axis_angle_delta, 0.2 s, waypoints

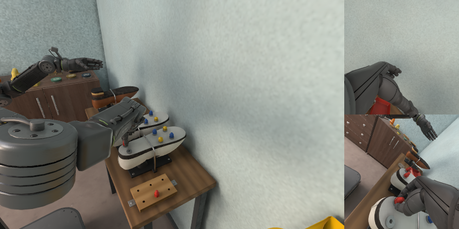R 439 -217 135, -1 -2 -100, 23 97 -2, 3, tips 11 28 104, 14 51 105, 6 37 55, -8 34 51, -18 33 46. L 496 202 301, 51 -85 -9, -86 -52 2, 81, tips 13 10 103, 18 -89 104, 3 -89 105, -11 -90 102, -24 -88 86. Base. Camera 238 -736 592, 53 66 -53, 79 -61 3

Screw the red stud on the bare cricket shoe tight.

right position: -0.1 0.2 0.0; rotation: 0.02 -0.02 -1.00 68.0; gripper: 0.0; thumb: 0.4 1.5 -0.5; index: 0.2 -1.6 -0.6; middle: 0.0 0.0 -0.1; ring: 0.0 0.0 -0.2; little: 0.0 0.1 -0.2
left position: 0.1 0.0 0.0
base: 0.0 0.0 0.0
